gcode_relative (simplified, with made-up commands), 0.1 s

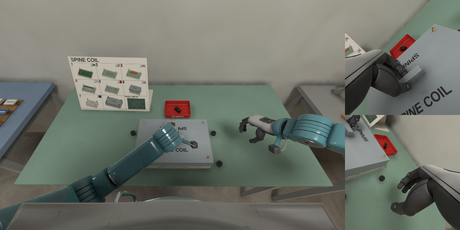R 375 -308 162, 0 0 -100, 94 34 0, 36, tips 15 21 124, 24 72 125, 6 72 126. L 397 -3 105, 0 -1 -100, -100 0 0, 12, tips 15 -33 124, 24 -60 126, 6 -61 125. Base. Head 0 53. Camera 102 0 667, 60 0 -80, 0 -100 0

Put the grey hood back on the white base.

T2 G91 G1 X0.0 Y0.0 Z0.0 A0.0 B0.0 C0.0 S14.6
T2 M100 (thumb) 0.1 8.2 2.2
T2 M100 (index) 0.9 -5.7 1.5
T2 M100 (middle) 0.6 -4.2 1.2
